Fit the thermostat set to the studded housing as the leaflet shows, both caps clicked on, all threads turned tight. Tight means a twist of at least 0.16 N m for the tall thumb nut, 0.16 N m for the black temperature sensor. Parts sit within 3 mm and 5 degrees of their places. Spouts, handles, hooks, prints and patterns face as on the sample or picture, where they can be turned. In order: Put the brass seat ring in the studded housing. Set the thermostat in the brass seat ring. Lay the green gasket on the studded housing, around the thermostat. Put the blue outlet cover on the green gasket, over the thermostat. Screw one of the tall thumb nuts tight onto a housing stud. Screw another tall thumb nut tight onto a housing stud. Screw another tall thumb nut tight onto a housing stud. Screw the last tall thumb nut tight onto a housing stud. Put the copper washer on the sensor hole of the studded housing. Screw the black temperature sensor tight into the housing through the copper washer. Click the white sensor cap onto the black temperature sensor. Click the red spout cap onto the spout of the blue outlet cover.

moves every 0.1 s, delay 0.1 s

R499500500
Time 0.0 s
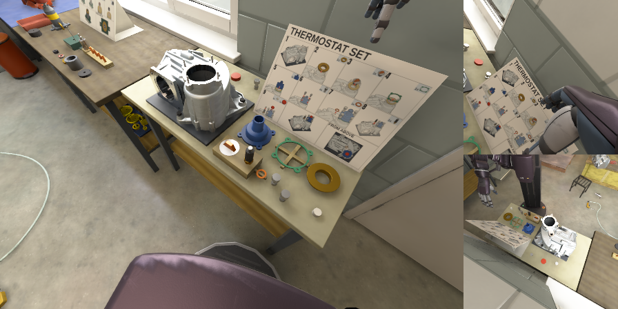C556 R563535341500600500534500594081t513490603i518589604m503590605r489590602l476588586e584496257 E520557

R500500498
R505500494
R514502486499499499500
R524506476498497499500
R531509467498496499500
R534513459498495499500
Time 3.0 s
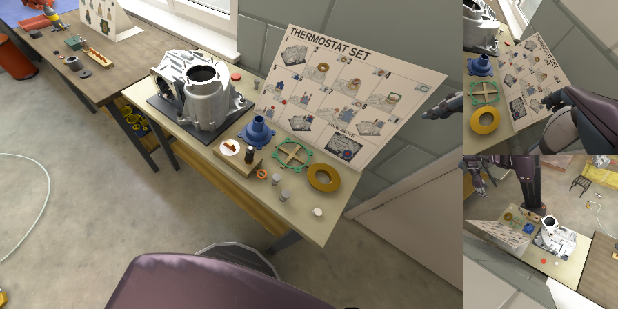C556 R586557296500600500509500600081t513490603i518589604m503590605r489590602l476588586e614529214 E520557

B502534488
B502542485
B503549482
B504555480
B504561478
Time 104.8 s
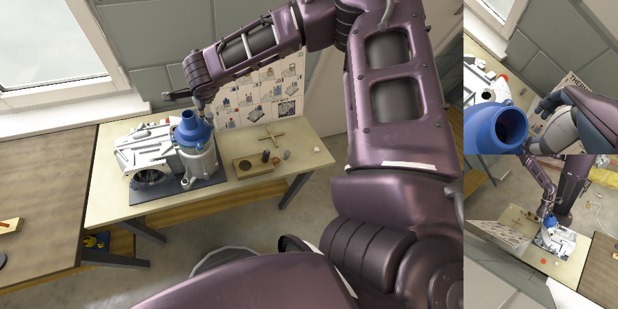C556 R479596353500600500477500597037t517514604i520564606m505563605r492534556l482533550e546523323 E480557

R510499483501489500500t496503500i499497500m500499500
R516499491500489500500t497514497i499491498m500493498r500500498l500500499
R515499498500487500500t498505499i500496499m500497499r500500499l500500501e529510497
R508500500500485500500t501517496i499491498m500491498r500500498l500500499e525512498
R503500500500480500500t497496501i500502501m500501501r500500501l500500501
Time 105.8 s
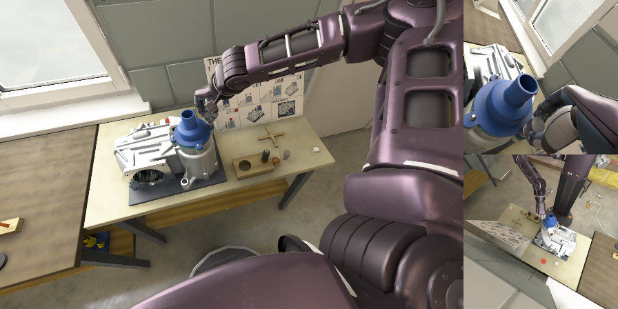C556 R485596348500600500423500564018t513524604i519555604m505555604r492534554l482533549e564528320 E480557

R498499500500504500500t503533484i498484495m499485494r500500498l501500498
R498499500500515500500i498484494r500500498l500500498
R498499500500529500500r500500498l500500498
R499500500500543500500t504533483m500485493r500500498l500500498
R499500501500551500500e466494509
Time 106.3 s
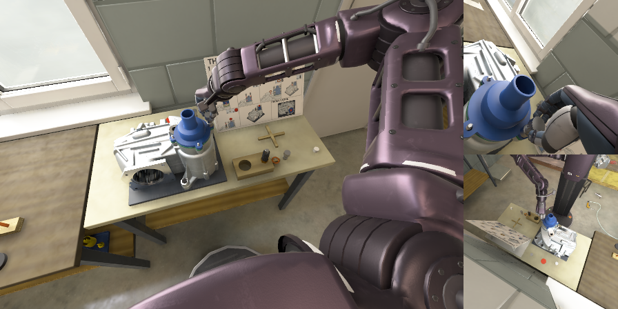C556 R485596348500600499441500581017t512525604i519554604m504554604r492534551l482533546e563531321 E480557

R499500500500553500500r500500498l500501498e453480506
R499500500500553499500e442465499
R500500500500554499500t509533483r500501498l500501498e434460491
R501499500500554499500e432463484
R501499500501554500500t514533483i498487495m499483492l500501499e443480486
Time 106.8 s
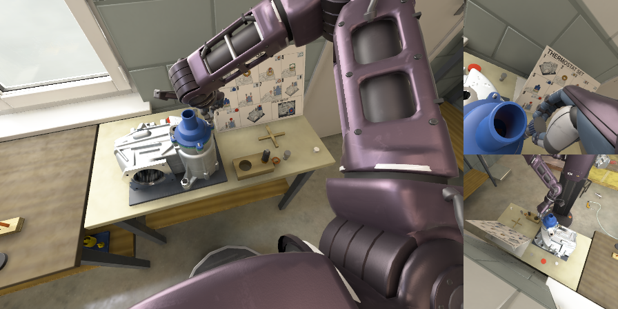C556 R485596348500600499530501595015t505526603i520552604m506555604r492534548l482534544e540519322 E480557

R502499499501549500500e454491488
R502499498500538500500t517532484r499501499
R501498498500525500500t519531485i497490496
Rt520530486
R502499497499504500500t521529486i497491497m497483493r500501500
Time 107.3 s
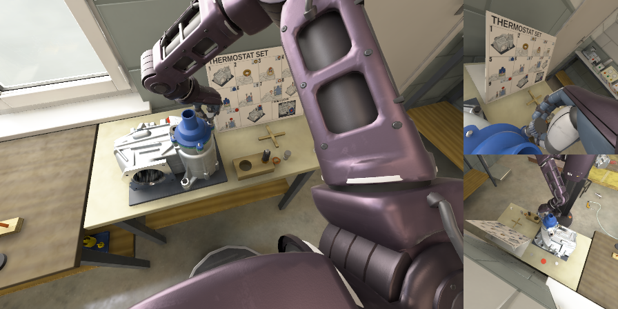C556 R485596348499600501582500557014t502526602i520550604m507556604r491535547l482535543e520515317 E480557

Rt522529487i498491497m497484493
R501499497t523529486
Rt515522492i498493497m498488495
R500499498500500500500t505508499i498497499m500496499
R500499499500498500500t498499500i499500500m501502500
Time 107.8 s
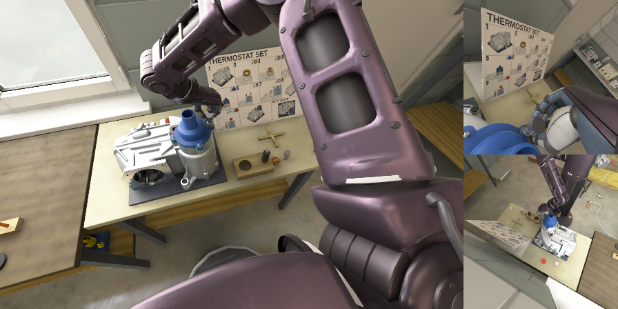C556 R485596348500600500583500556015t505526603i521552604m505555604r491536547l482535543e519515318 E480557

R500499499500489500500t498497499i499502500m501504500e504494498
R500499499500478500500t499495499i500504500m501506500
R500499498500464500500t505493500i500506500m500506500r500499503l500499501
R499499499500454500500t507495502i500506501m499501501l500498505
R499500499499448500500t507498502i500503501r500498506l500499503e545501506
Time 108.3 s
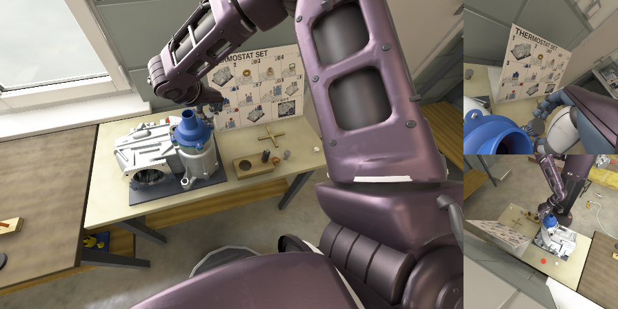C556 R485596349500600500556500583028t505519603i520558605m506562604r492535549l482534544e523512317 E480557

R499500498499448500500t505501501e559519513
R500500498500447501500r500499504l501500501e570536515
R501499500501448501500t502501500e566537508
R500500500501447501500e557533501
R499500499500449500500t501505500i500494500m500495500r500500501l500500503e543523496
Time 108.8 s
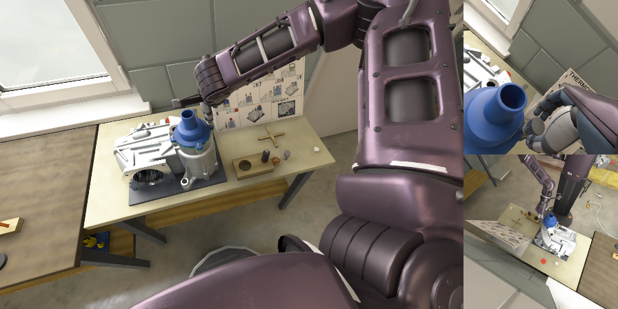C556 R485596348500600500466500594028t512519604i520560606m505560605r492533555l482533547e551522321 E480557

R499499499500458500500
R499499500500470501500i500493500m500495500e518512497
R499499500500483501500t500499500i500498500m500497500
R500500500500496500500t501514496i499493497m500494497r500500499l500500499
R500500499500510500500t502528489i498487494m499488494r500500498l500500498
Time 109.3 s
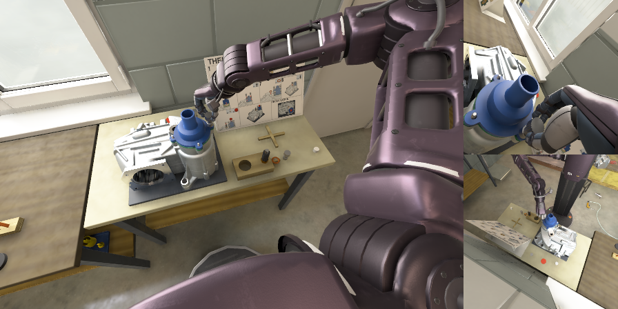C556 R484596348500600500421500562021t514521605i520554606m505554606r492533555l482533550e565530320 E480557

R500500499500522500500t503537482i497482492m499484491r500500497l501500498
R500499499500536500500t503535483m499485492l501500498
R499499500500547500500i496483493m499484492r500500498l501501498
R499499500500552500500t506527489i496487496m499485494r500500498e461490508
R500499501500554499500t510527489r500500498l500500498e449476504
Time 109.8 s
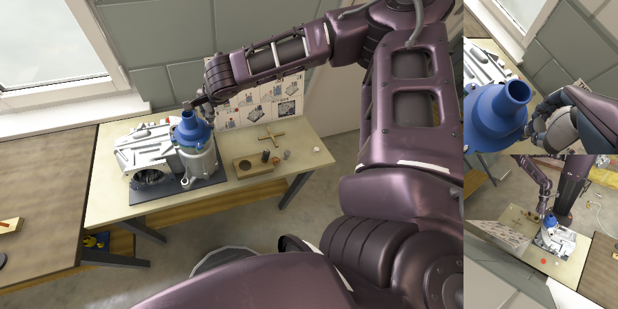C556 R484596348499600499466500594015t505525603i520550604m506555605r492533552l482534547e560530323 E480557

R502499500500554499500t515528488m499484493r500500498l500500498e440464496
R503499500500555499500t520528489i498492497m498485494r500500498e433460488
R504499499500555499500t524523492i499496498m497487495r500500498l500500498e434466483
R505498498500553499500t526519494i499499499m497488495r500501498e446484486
R506498498500546499500t523515496i499501500m497488496l500501499e460494489
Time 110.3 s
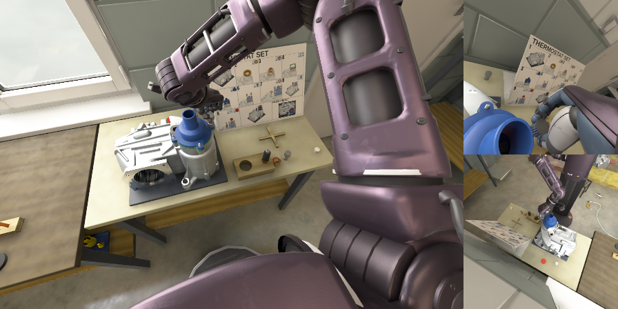C556 R484596349499600500554500584011t499528602i520545603m508557606r492533549l482534544e531515320 E480557

R506498498499534499500t521511498i499503501m497488496l500501499e474500494
R507499496499520499500t505510497i499502500m498489496r500501499e486501497
R506499494t495509497i499498499m498487495
Rt496510496r500501499
Rt497513495i500497499m498487495
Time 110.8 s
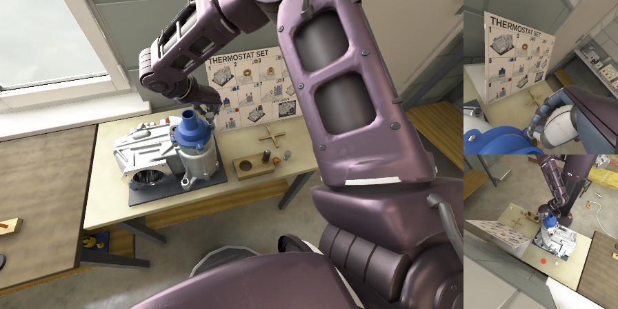C556 R484596349499600501582500557004t518533602i518544602m506556605r492535547l482535543e519514316 E480557

Rt498513494r499501500
Rt497510495i500499499m498488495
Rt496500499i500506501m499494497r500499503l500500501
R505499493499495499500t494489502i501513502m499501499r500498507l500499504
R505499493499485499500t494485503i501516503m499503500r500500505l501498506
R504499494499471500500t493484503i501516503m499503500r500500503
R502500497499458500500t491488502i500508501r500500502l500499503e525489500
